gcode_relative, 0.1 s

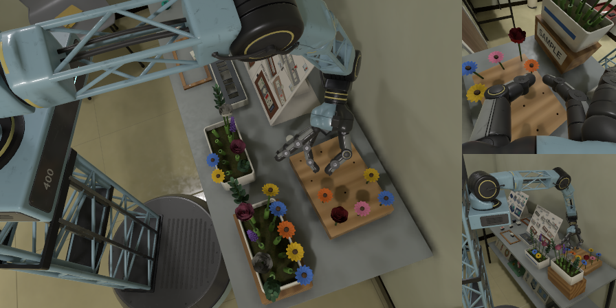R 665 139 157, -19 -79 -59, -98 20 4, 13, tips 0 -19 176, 30 122 159, 0 17 178, -30 124 157. Camera 568 -251 1094, -16 42 -90, 99 4 -16

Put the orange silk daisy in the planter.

G91 G1 X4.0 Y-5.2 Z-4.6 A0.0 B0.0 C0.0 S13.2
